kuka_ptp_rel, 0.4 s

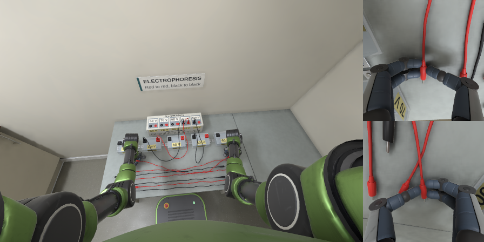R joints 20 7 66 -26 -103 -42, 394 -386 820, 1 0 -100, 92 38 1, 8, tips 0 -13 129, 12 12 131, -12 12 131. L joints 6 9 64 -14 -110 -21, 422 279 819, 2 0 -100, -97 25 -2, 7, tips 0 13 127, 12 -11 130, -12 -12 130. Torso joints 802. Base. Camera 98 -7 1795, 55 -5 -83, -9 -100 0

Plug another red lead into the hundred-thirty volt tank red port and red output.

R: PTP_REL {A1 0.01, A2 -0.26, A3 0.89, A4 -0.05, A5 -0.54, A6 -0.28}
R: GRIP(0.0)
R: SET_thumb({thumb_x 0.0, thumb_y 3.2, thumb_z -2.5})
R: SET_index({index_x 0.0, index_y -1.1, index_z -1.9})
R: SET_middle({middle_x 0.0, middle_y -2.0, middle_z -1.8})
L: PTP_REL {A1 0.11, A2 -0.54, A3 1.36, A4 -0.05, A5 -0.51, A6 -0.21}
L: GRIP(0.0)
L: SET_thumb({thumb_x 0.0, thumb_y -3.6, thumb_z -2.5})
L: SET_index({index_x 0.0, index_y -0.1, index_z -1.5})
L: SET_middle({middle_x 0.0, middle_y 2.3, middle_z -1.6})
